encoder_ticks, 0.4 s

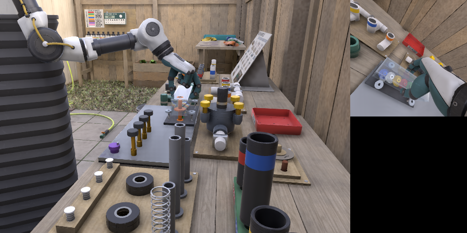R joints 11 12 88 -8 -67 33, 501 -359 92, 0 0 -100, 86 -52 0, 47, tips 15 14 125, 24 75 125, 6 76 126, -10 43 56, -22 42 51. Torso joints 450. Base. Camera 127 -1180 326, 36 87 -33, 92 -39 0
2177,2180,3044,1955,1284,2426,47,15,14,125,24,75,125,6,76,126,-10,43,56,-22,42,51,450,0,0,2048

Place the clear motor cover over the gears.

2178,2179,3035,1952,1289,2432,32,16,33,122,22,66,124,6,66,123,-10,43,56,-21,42,51,450,0,0,2048
